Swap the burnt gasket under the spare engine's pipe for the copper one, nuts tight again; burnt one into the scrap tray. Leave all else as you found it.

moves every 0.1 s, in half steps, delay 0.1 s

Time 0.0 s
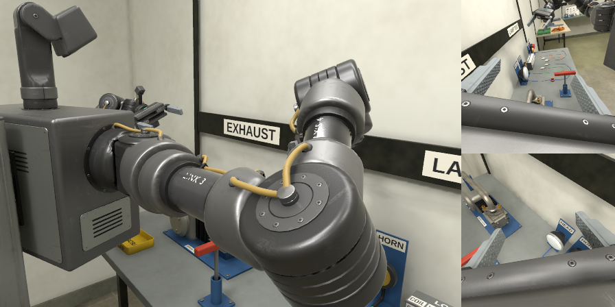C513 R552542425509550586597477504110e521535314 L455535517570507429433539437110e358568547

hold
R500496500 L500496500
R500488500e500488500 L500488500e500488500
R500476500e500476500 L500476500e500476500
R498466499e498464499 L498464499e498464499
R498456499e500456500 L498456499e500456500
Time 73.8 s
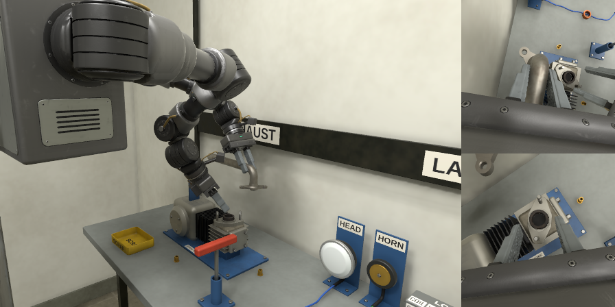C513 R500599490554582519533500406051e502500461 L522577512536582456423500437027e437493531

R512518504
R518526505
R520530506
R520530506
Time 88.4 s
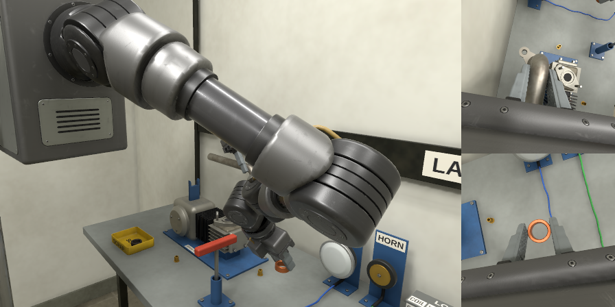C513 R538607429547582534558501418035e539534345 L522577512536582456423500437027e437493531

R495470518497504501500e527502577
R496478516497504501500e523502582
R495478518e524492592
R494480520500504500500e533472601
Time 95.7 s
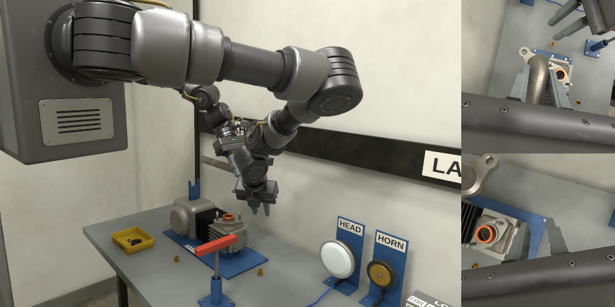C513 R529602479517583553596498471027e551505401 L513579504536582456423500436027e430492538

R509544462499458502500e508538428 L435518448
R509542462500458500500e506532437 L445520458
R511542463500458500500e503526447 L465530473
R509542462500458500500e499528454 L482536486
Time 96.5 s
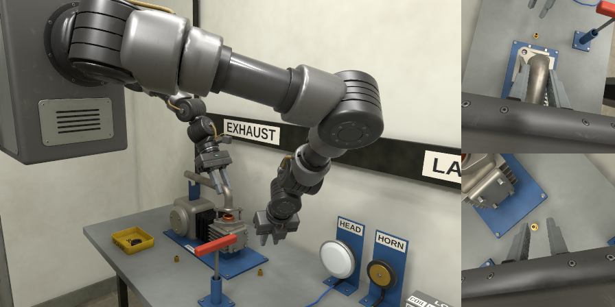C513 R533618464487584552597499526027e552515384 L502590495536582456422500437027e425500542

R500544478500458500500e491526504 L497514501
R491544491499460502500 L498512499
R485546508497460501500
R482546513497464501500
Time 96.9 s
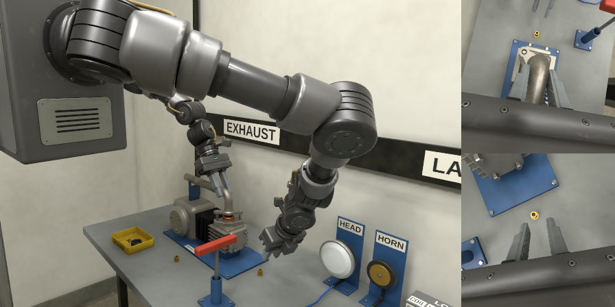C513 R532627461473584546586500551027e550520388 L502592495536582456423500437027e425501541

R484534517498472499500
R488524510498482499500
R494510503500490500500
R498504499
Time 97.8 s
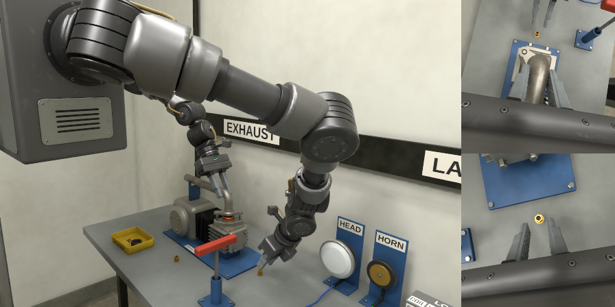C513 R529633464466585541577500563027e547523395 L502592495537582456423500437027e425501541

R494518508 L498526499
R492524511 L498524499
R491530513500498500500 L499526497
R493528514 L499524497
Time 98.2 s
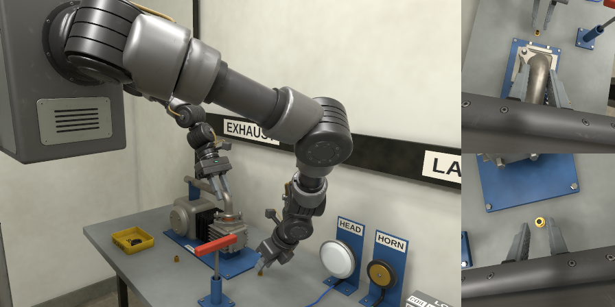C513 R528637466466584541577500563027e545527398 L502594495537582456422501437027e425502541

R494524512
R500516509
L498516499
L498506499
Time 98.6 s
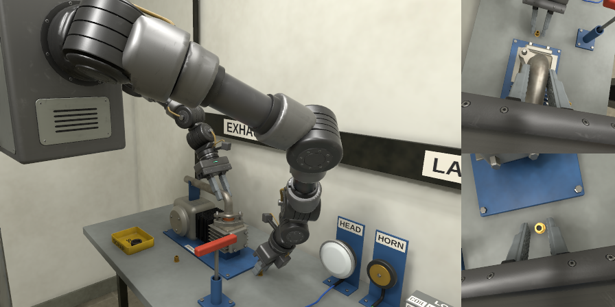C513 R526640467466585541577500564027e543530401 L502594495537581456423501437027e425503541

L498500499
L499494497
hold
hold
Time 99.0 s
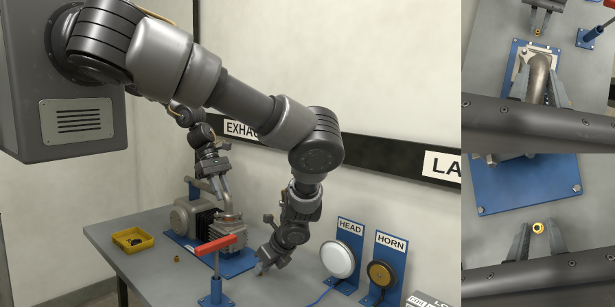C513 R527640468466585541577500564027e543530401 L502594495536582456423500437027e425502541

R498500499500500500473 L499496497500500500523
R498500499
hold
hold
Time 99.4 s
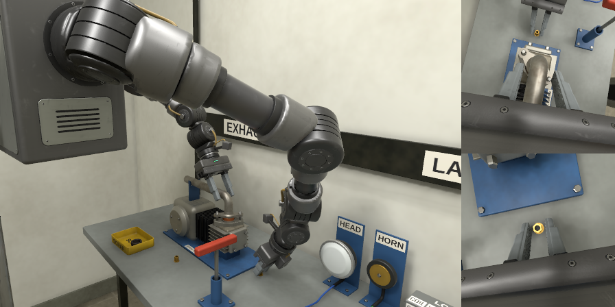C513 R527640467466585541577500564012e543530401 L502593495536582456423501437050e425502541

L499500502
hold
R500498500 L499498502
R500490500 L495492504
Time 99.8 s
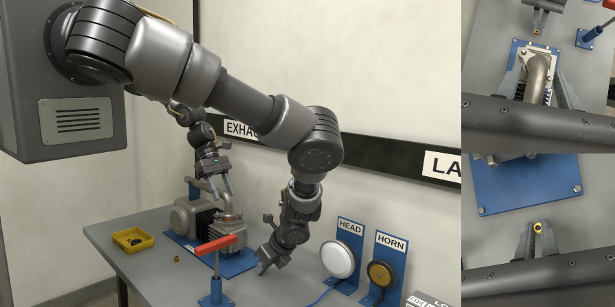C513 R527640467466585541577500564011e543530401 L502593495536582456423500437050e425502541

R500476500 L491482509
R498452504500496500500 L484466517
R495428509500492500500 L478452525500500500494
R492404520500486500500 L469442524500496500500
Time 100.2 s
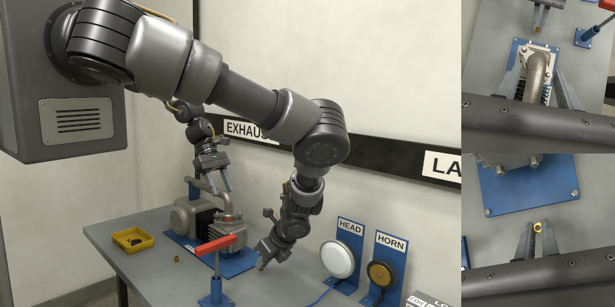C513 R527632468465585540576500566011e546523399 L499588498536582456423501437046e422497544

R488392528500480500500 L460444515500490500484
R487388538500476500500 L450450496498480499500
R485388542500474500500 L442464481498472499496
R483388550500474500500 L434494470499464502500e456498524
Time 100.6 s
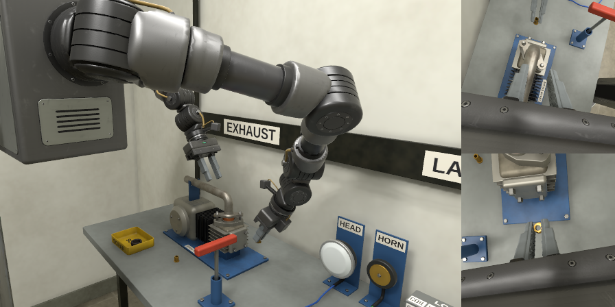C513 R524611475460585535565499576011e550508403 L490578498542582461431500428026e412491551

R482394552500474500500 L434522467499462502500
R482408556499474502500 L436548467500462500500
R481426558499476502500 L436560467500462500500
R474466554500478500500 L436566467500460500500
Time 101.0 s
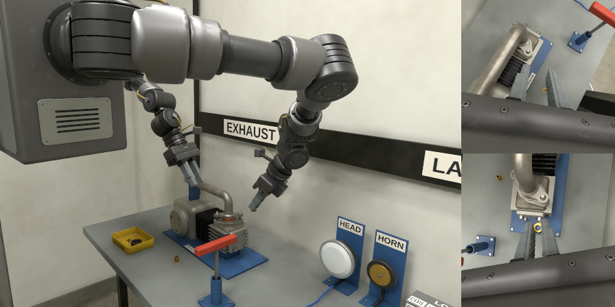C513 R521593485454584528552500586011e548495413 L478585492550582472451500413026e406498553

R472504542500480500500 L435566468500460500500
R474526525500486500500 L437566469500460500500
R482524513500492500500 L439568470500460500500e486588484
R492516503 L448574475500462500500
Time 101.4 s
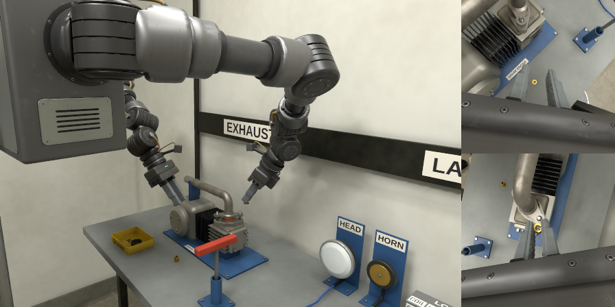C513 R516594491452585523543500590011e543497422 L466598486556582486476500403026e403515551

L455582479500462500500
L461588484500460500500
L464590486500460500500e463606458
L472588492502462501500
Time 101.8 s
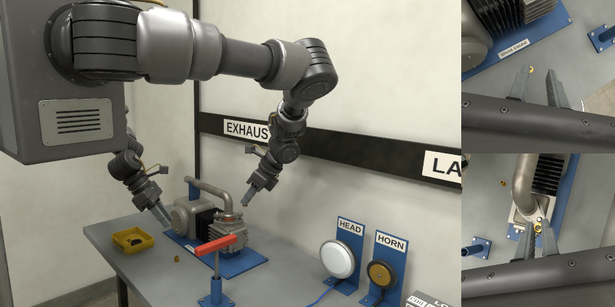C513 R516595491452585523542500591011e543498422 L458615482557582501503499400026e396535545

L486582497503464499500
L507572504501468498500
L523562508501472498500
L527544509500478500500
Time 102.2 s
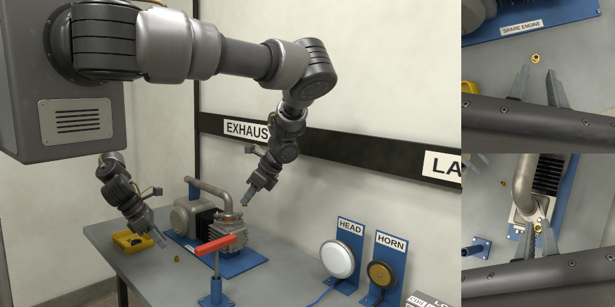C513 R516595491452585523542500591011e543498422 L458629483555582514525500403026e396548536

L519528507500486500500
L509512505
L504504502500498500500
hold
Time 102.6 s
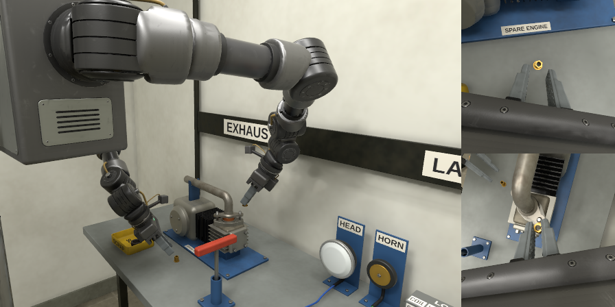C513 R516595491452585523542500591011e543498422 L460633484554582518531500405026e396551533

hold
hold
R494506503 L502502501
R486514506 L506508501
R481520510 L512516504
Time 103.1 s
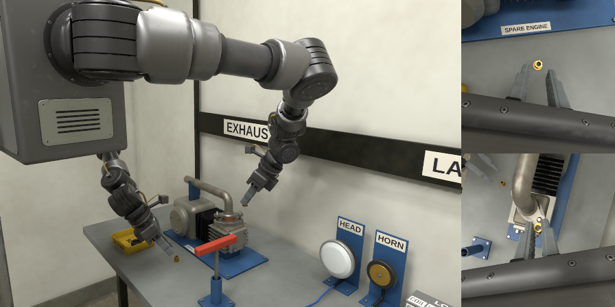C513 R515596491452585523542500591011e543499423 L460633484554582518531500405026e396552533

R482522509 L516522504
R490522506 L518526505
R495520502 L518526505
R500514500 L513520505
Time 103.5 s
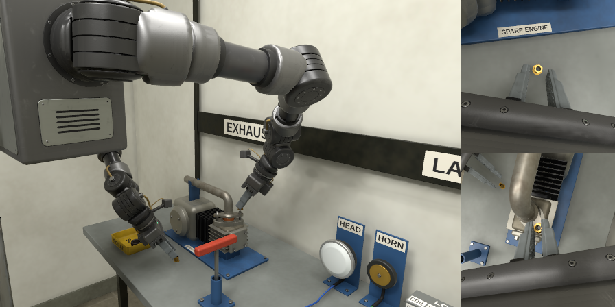C513 R512600493452585523542500591011e541502425 L463638485554582518531500405026e397553531

R498510499 L508512502
R500506500 L504506500
hold
hold
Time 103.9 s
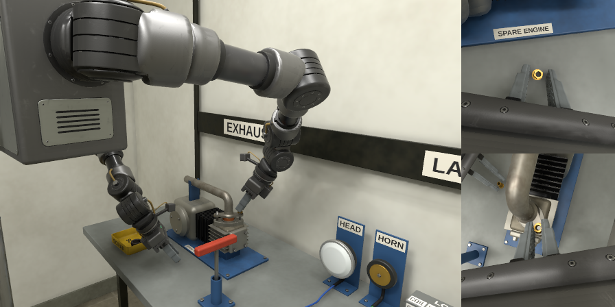C513 R512602493452584523542500591011e541503425 L465640485554582518531500405026e398554530

hold
R500502500500500500515 L500500500500500500474
hold
hold
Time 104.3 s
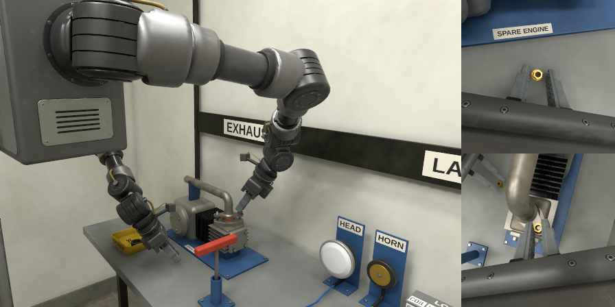C513 R512602493451584523542500591026e541503425 L465640485554582518531500405012e398554530

hold
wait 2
R503496499
R506488497
R515472492
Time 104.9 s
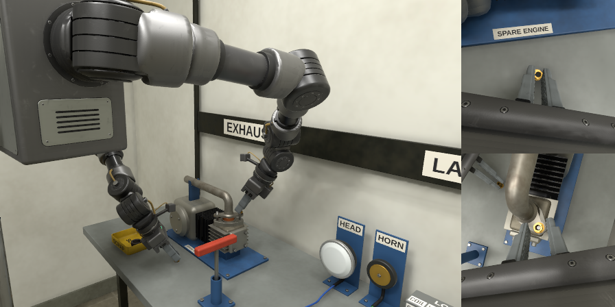C513 R513601492452584523542500591026e541502425 L465640485554582518531500405011e398554530

R524456488
R532444483
R531440480498502499500
R521448477496510500500
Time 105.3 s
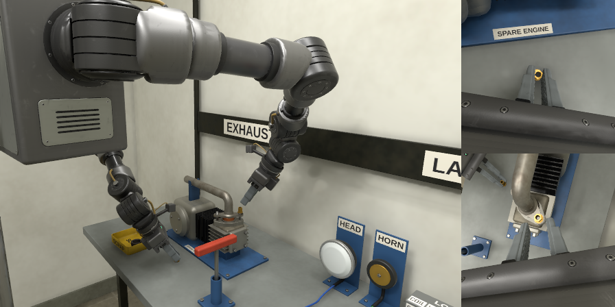C513 R518592490452585523543500590026e544495420 L465640485554582518531500405011e398554530

R506464476494520499500
R492480471491530500500
R486486470489534499500
R482492466487538500500
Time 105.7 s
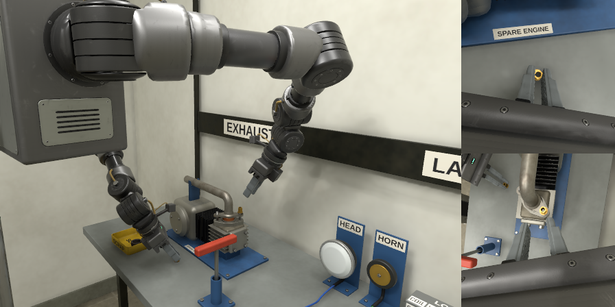C513 R518586484457586526558504582026e548491412 L465640485554582518531500405011e398554530

R478494468487538500500
R479496467487538500500
R478496468488538498500
R479494467488538498500
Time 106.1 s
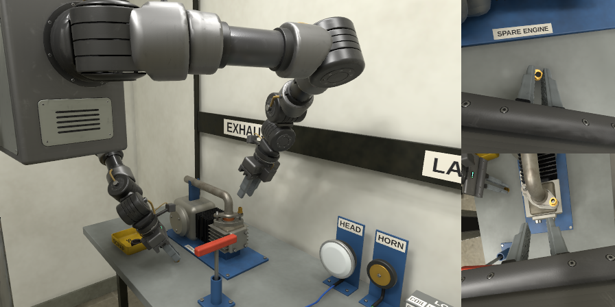C513 R514585478465589528577510563026e551490406 L465640485554582518531500405011e398554530

R481494467487538500500
R482494466487538500500
R480494465487538500500
R479494467488538498500
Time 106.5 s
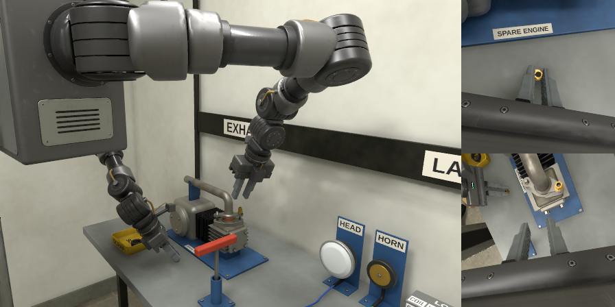C513 R511584471473592529590514541026e552490402 L465640485554582518531500405011e398554530

R479494467488538498500
R480496465485538499500 L500494500
R482498466487538500500 L500484500
R485502465487538500504e496492512 L504466502
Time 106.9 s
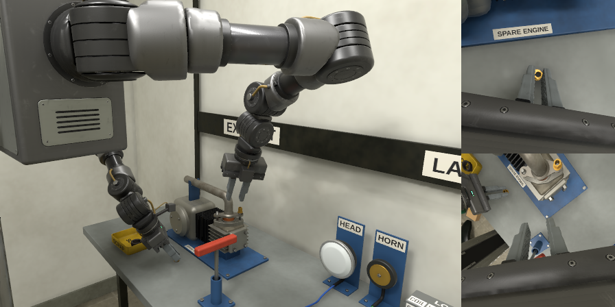C513 R507583465481595526598516515026e552489401 L465639485554582518531500405011e397554530

R485506463488538498500 L510444503
R486510461486538497507 L521422502
R487512460485538499500 L535408502
R489512460487538500504 L546404504
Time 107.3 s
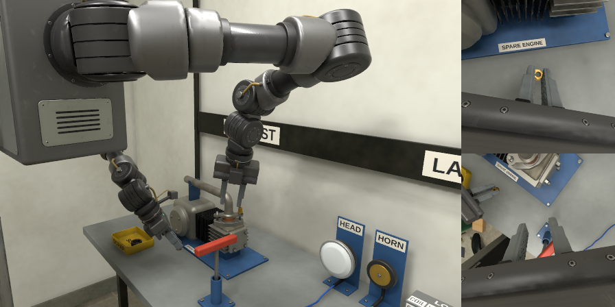C513 R504585457488597522598514489033e551488404 L469626485554582518531500405011e395552533

R488510462489536499500 L549404505
R491508466489532499503 L545412508e501544451
R493506474492524498500 L534432509e514538451
R495504484494518499500 L524452506e521530455
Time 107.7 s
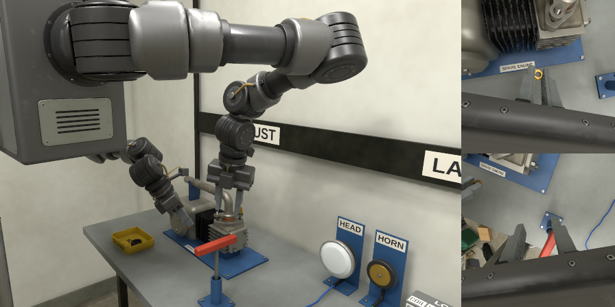C513 R503587451493598517594512467040e550488406 L477609487554582517531500405011e394560525

R496504487494514499500 L519466503e525528457
R495502488496512500500 L520466501500500500500e536512462
R494504486496512500500 L522464496501502498500e570458512
R493506483494514499503 L523460499500500500500e606390560
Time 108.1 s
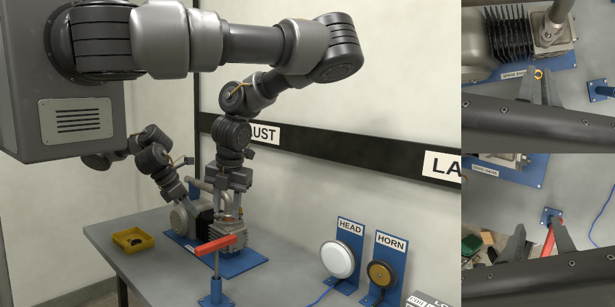C513 R502587448495599515590511458040e550489408 L481602487555582517530499405011e401561520

R493508474491524500500 L534446509e630344575
R491508466489532499506 L541446517500498504500e613350552
R486510461488538498500 L544468516e571396528
R485508460488538498503 L539498511e531444514
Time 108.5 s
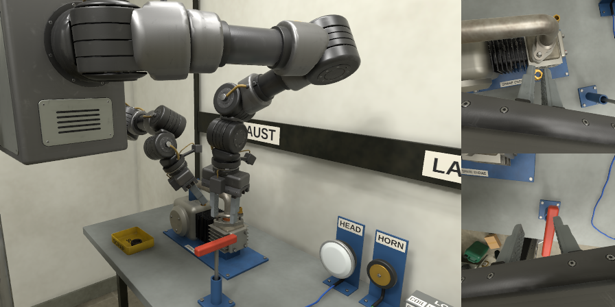C513 R500589442498600509581507441046e548489412 L488593489554582518531500405011e421535530

R485510460488538498500 L527516509
R486508466488532498500 L515516506
R491506475491526500500 L507512504
R493504483494516499500
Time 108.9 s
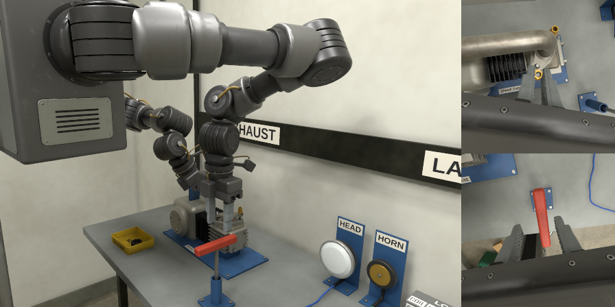C513 R498591436500600502566501425049e547490416 L492596490554582518531500405011e422533531

R497502489497508501500
hold
hold
hold
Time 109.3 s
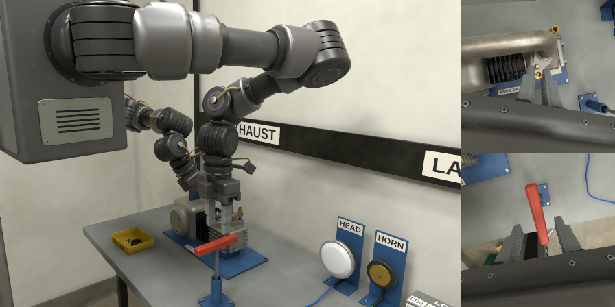C513 R497591435500600500563500422049e547491416 L492596490554582518531500405011e422533531

R500512500 L505506503
R500526500 L513512505
R499550497e493538505 L519520507
R499566497e492554503 L521520507
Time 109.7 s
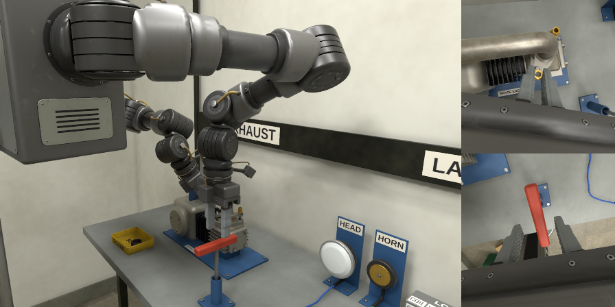C513 R497596435500600500563500422049e547494416 L495598491554582518531500405011e421534531

R497580496e492576494 L513520505
R497580496e495592475 L505518503
R497570496500500500500e494580477 L500514500
R499556497e492556485 L498510499
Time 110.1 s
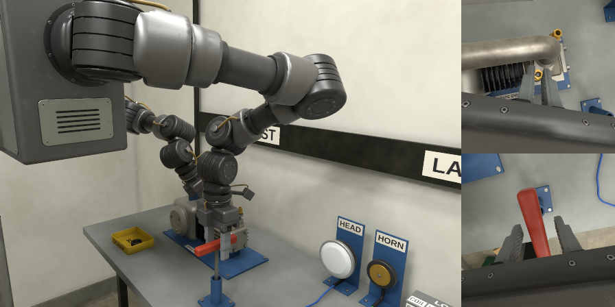C513 R497610434500600500563500422049e546510413 L497601491554582517531500405011e421535531

R500538500e492534494 L498508499
R499522502
R497508501 L497502501500500500500
hold
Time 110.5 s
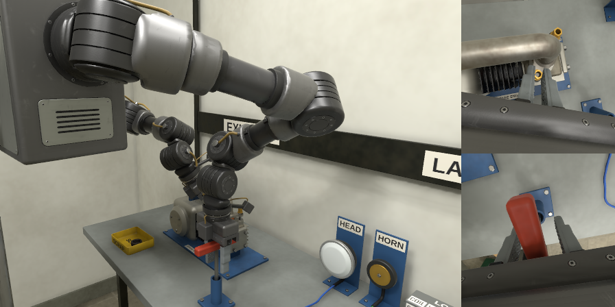C513 R497616434500600500563500422049e545514412 L497602491554582518531500405011e420535531

R500500500
R500500500500500500460
R500500500500500500460
R500500500498500499460
R500500500498500499460
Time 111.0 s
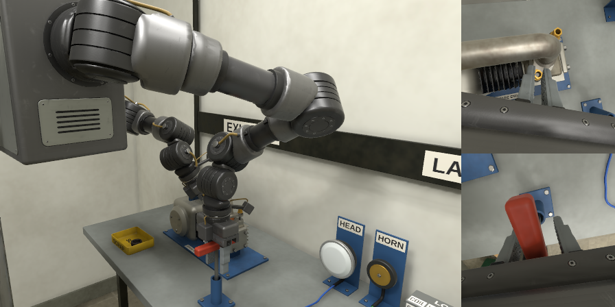C513 R497616434500600500563500422033e545514412 L497602491554582518531500405011e420535531

hold
hold
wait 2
L497502501500500500515
hold
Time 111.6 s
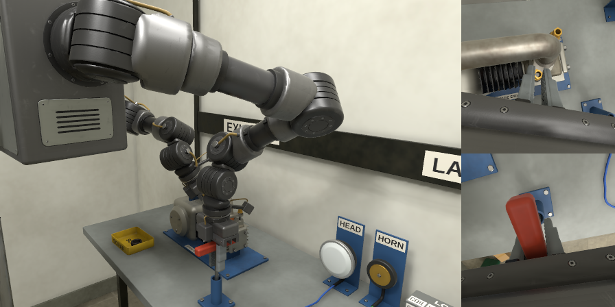C513 R497616434500600499563499422020e545514412 L497602491554582518531500405011e420535531

hold
hold
R499490502 L498496499
R500476500 L498494499
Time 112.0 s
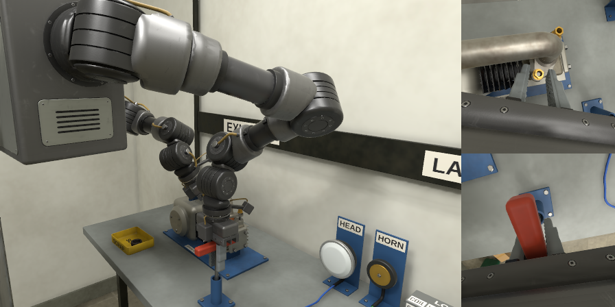C513 R497616434500600499563499422020e545514412 L496602491554582518531500405026e420536531

R499448502 L493486496
R498418499 L482476495
R498396504 L467462494500498500503
R495388509500500500500 L451454499500496500500e512468511
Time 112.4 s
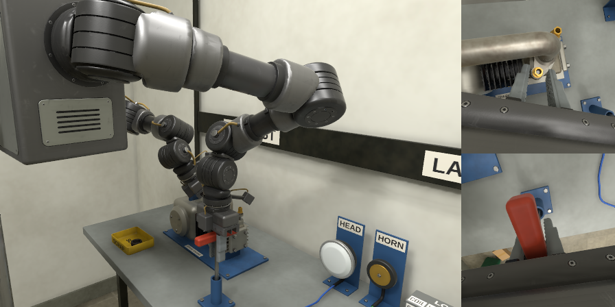C513 R497605434500600500563500422020e546504414 L494599491554582517531500405026e420535532

R492396528500498500500 L435452507501492498509e522442518
R487412554500496500500 L421458522503488499500e532414526
R484432582500494500500 L408466533504484497507e540396523
R481446601500492500500 L399474542504482497500e553372510
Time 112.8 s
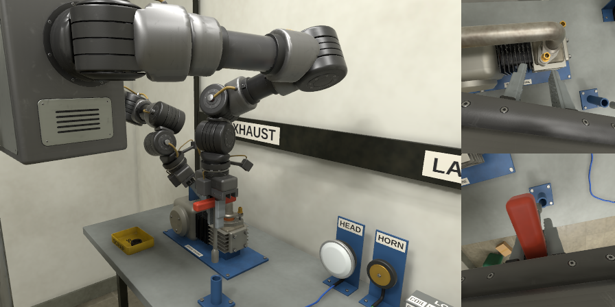C513 R495586441500600500564500423020e544488421 L481590492554581521536500407041e425521536

R479450609500490500500 L400478554504482497506e556368497
R477452610500490500500 L408482567503480499500e545376492
R477452608500490500500 L423486582503478499500e521396504
R479454609502492501500 L438488596503478499500e473422535
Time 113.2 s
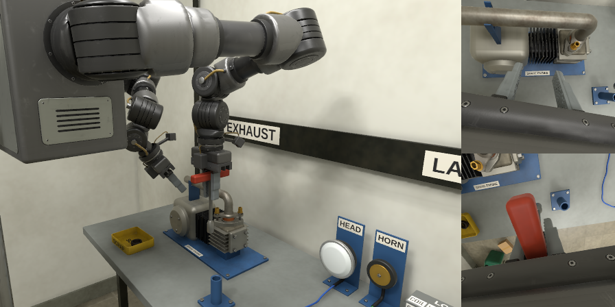C513 R491577461500600499569499427020e535479434 L463586503554579529547500412048e432498536

R485464603502492501500 L447486605502478496500
R491480590503492499500 L451482607502480496500
R500496574501494498500e465494536 L453476595502484496500e365492585
R507510560501494498500e473502531 L454470575501486498500e383488563
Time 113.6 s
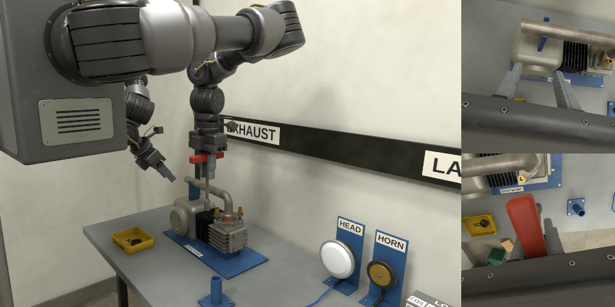C513 R488571480500600500573500432020e527476442 L453583522551578537559500419048e412492550

R511514544e480508521 L462472546501490498500
R510512528e489508512 L475478521
R509506514 L487486507502498501500
R506502505
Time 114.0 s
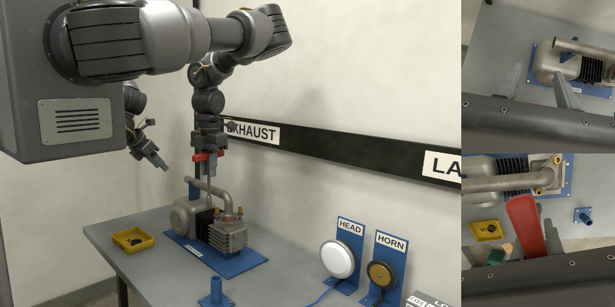C513 R490574488501600500574499433020e524477446 L446579531550577540563500422048e402489555

R501500503500498500500
hold
hold
R505500507497500496500
